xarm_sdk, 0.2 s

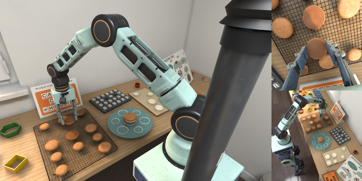R 572 242 83, 1 1 -100, 1 100 1, 53. Base. Camera -157 360 647, 69 -53 -50, -59 -80 3
arm.set_servo_cartesian([572.0, 241.6, 83.2, 179.5, 0.7, 179.2])
arm.set_gripper_position(323)
base.move(0.0, 0.0, 0.0)

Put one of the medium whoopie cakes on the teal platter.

arm.set_servo_cartesian([564.0, 197.6, 100.7, 179.5, 0.7, 177.9])
arm.set_gripper_position(317)
base.move(0.0, -0.1, 0.0)
